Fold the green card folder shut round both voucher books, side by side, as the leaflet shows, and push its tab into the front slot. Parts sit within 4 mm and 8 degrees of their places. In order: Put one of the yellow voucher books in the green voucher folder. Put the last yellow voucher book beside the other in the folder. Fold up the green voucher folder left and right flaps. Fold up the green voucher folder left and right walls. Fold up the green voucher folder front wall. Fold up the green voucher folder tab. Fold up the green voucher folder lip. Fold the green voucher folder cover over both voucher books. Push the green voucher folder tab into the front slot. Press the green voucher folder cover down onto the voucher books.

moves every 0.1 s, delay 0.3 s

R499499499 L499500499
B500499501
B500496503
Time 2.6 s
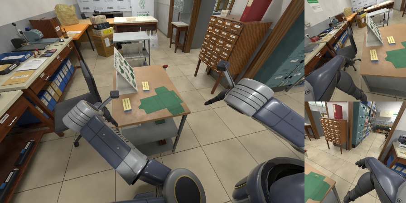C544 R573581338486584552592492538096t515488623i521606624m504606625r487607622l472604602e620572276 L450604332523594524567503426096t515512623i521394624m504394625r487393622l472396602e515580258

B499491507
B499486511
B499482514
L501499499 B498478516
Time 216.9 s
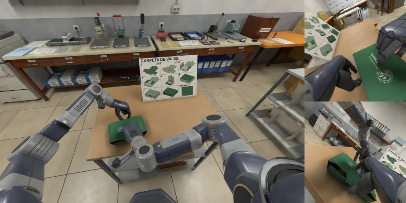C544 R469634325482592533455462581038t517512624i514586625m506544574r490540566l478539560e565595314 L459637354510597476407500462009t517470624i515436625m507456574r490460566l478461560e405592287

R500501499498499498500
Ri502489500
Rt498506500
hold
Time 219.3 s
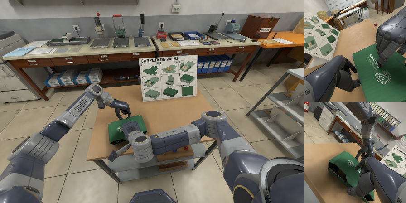C544 R469634325485595526453470583040t516510625i515585625m506544574r490540566l478539560e564594315 L459637354510597476407500462010t514471624i515436625m507456574r490460566l478461560e405592286

R501500497502500502500 L501500500
R503501496503499502500 L503499501500501500500
R505501495505498503500i500499500 L505499502
R507500496505495503500t499500500 L507499503
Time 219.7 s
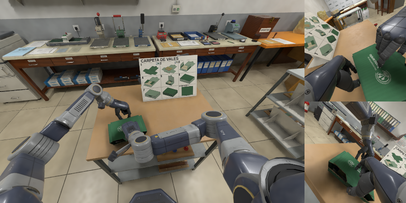C544 R469633325484595527453468583040t516510624i515585625m506544574r490540566l478539560e564595314 L459637354510597476407500462010t515471624i515436625m507456574r490460566l478461560e405592287

R509500499504490502500t499499500i500498500e525489499 L508499503t500499500
R511500502502487501500i500498500e531481500 L507499502500501500500t499499500
R511500503500486500500i500498500e532477500 L506499500
R510499503499487500500 L504499499
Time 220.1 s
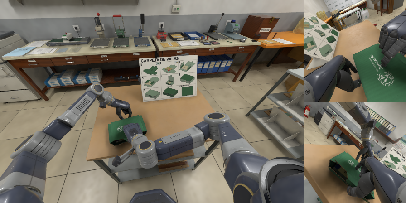C544 R472634324478592533448461576040t515510624i515585625m506544574r490540566l478539560e571593313 L462637356509597476407500463011t516472624i515436625m507456574r490460566l478461560e407591289

R508499503499490500500i500498500
R505499501500494500500
hold
hold
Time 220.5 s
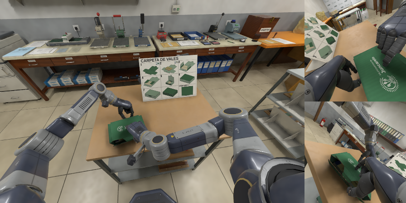C544 R475634325472592528436461566040t515509624i515584625m506544574r490540566l478539560e583584312 L463636356509596475407500464010t515471624i515436625m507456574r490460566l478461560e408591289

Rt499500501
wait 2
Rt500501500
L501500499
Ri500500501
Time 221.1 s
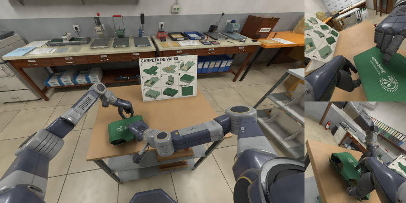C544 R476634325472592527434461563040t515509625i515584625m506544574r490540566l478539560e584584312 L463636356509596475407500464010t515471624i515436625m507456574r490460566l478461560e408591289

L501499499
hold
R500500500t500501499
hold
R500499499501500501500i500500499
R501499499503500503500
R501498500505500506500
R501497500507500507500
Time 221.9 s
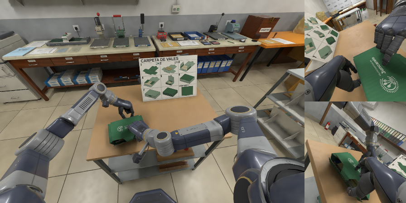C544 R476633326471592528434460563040t515509624i515584626m506544574r490540566l478539560e584584312 L464636356509596475407500464010t515471624i515436625m507456574r490460566l478461560e408591289

R501498502506500506500 L501500498
R499498504504500504500
R498498505
R498499506e497494505
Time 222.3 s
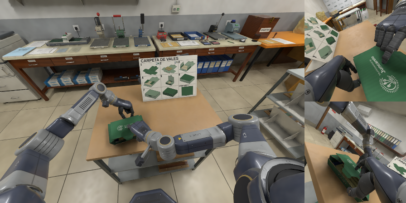C544 R476632327462585536438448559040t515509624i515584625m506544574r490540566l478539560e588591306 L464636356509597476407500464010t514471624i515436625m507456574r490460566l478461560e408591289

R497499507t499502501e496493506 Lt501500500
R497500506499500499500t499503501e497496504
R498500504e498498503 Li500500501
R499500503i500501500e498499502
